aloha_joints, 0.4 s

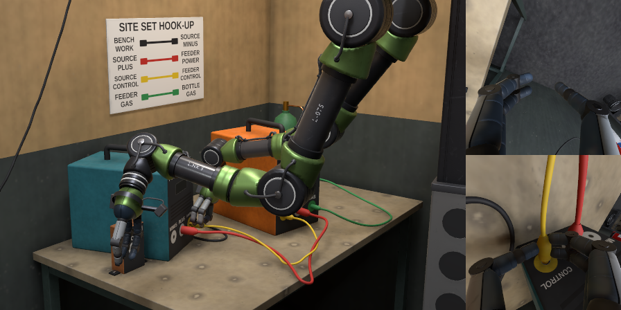R joints -3 28 51 -10 -69 -91, 654 -137 55, 8 52 -85, -19 85 50, 12, tips 0 -14 126, 12 15 129, -12 16 129. L joints 4 14 89 -50 -103 -88, 545 363 173, 5 17 -98, -28 95 15, 35, tips 0 26 145, 12 -25 146, -12 -26 147. Torso joints 754. Base. Camera -267 1376 712, 46 -86 -24, -88 -47 0
[0.078, 0.251, 1.549, -0.878, -1.803, -1.543, 0.27, 0.000, 0.026, 0.145, 0.012, -0.025, 0.146, -0.012, -0.026, 0.147, -0.050, 0.494, 0.884, -0.167, -1.200, -1.582, 0.10, 0.000, -0.014, 0.126, 0.012, 0.015, 0.129, -0.012, 0.016, 0.129, 0.754, 0.000, 0.000, 0.000]

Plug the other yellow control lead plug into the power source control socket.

[0.077, 0.255, 1.541, -0.877, -1.802, -1.541, 0.27, 0.000, 0.026, 0.145, 0.012, -0.025, 0.147, -0.012, -0.025, 0.147, -0.052, 0.540, 0.807, -0.171, -1.169, -1.572, 0.00, 0.000, -0.001, 0.119, 0.012, 0.001, 0.121, -0.012, 0.002, 0.122, 0.754, 0.000, 0.000, 0.000]
